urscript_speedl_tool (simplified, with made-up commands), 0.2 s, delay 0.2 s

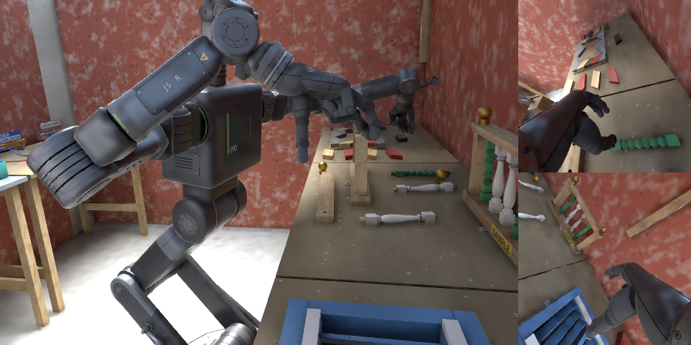R 114 131 601, 27 94 -21, 94 -21 25, 96, tips 15 -12 123, 23 106 124, 6 106 125, -10 40 66, -22 39 60. L 556 290 1496, 19 98 -4, 11 -6 -99, 42, tips 15 -18 124, 24 -75 125, 6 -75 126, -10 -40 66, -22 -39 59. Base. Camera 1267, -2 27 96, 100 6 0

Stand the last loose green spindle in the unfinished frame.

right: speedl(in_tool([-0.001, -0.005, -0.001, 0.00, 0.00, 0.00]), a=5)
right: rq_move(0)
right: set_thumb([0.000, 0.000, 0.000])
right: set_index([0.000, 0.000, 0.000])
right: set_middle([0.000, 0.000, 0.000])
right: set_ring([0.000, 0.000, 0.000])
right: set_little([0.000, 0.000, 0.000])
left: speedl(in_tool([-0.014, 0.005, 0.046, -0.02, -0.15, 0.16]), a=5)
left: rq_move(144)
left: set_thumb([0.000, 0.000, 0.000])
left: set_index([0.000, 0.000, 0.000])
left: set_middle([0.000, 0.000, 0.000])
left: set_ring([0.000, 0.000, 0.000])
left: set_little([0.000, 0.000, 0.000])
set_base([0.000, 0.000, 0.00])
